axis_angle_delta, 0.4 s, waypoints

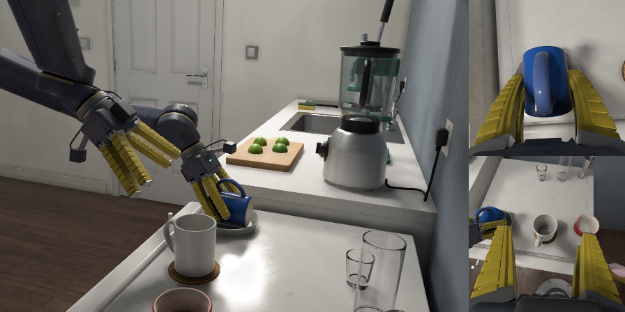R 601 60 190, 72 -8 -69, -17 -98 -7, 110. L 719 266 36, 55 -15 -82, -26 -97 0, 74. Camera 760 -645 438, -4 96 -28, 100 5 4

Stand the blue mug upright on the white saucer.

right position: 0.0 0.0 0.0
left position: 0.0 0.0 4.9; rotation: -0.66 0.06 0.75 9.9; gripper: 5.8
